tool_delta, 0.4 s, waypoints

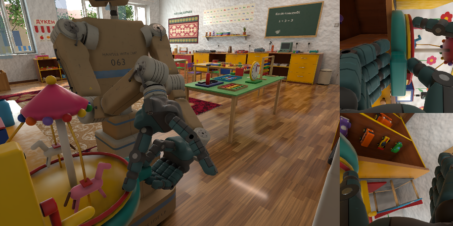R -8 276 377, 16 75 -65, 95 -29 -9, 156, tips 0 -97 180, 43 93 184, 14 93 184, -14 93 184, -43 93 184. L -71 373 521, -68 1 -73, 0 -100 -1, 31, tips 0 34 180, 43 -23 184, 14 -23 184, -14 -23 184, -43 -23 184. Camera 1107, -1 34 94, 100 2 0

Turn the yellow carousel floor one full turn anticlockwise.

R516496485498501502500i500500500m500500500r500500500l500500500 L501500500500500500485t500484496i500508497m500508497r500508497l500508497
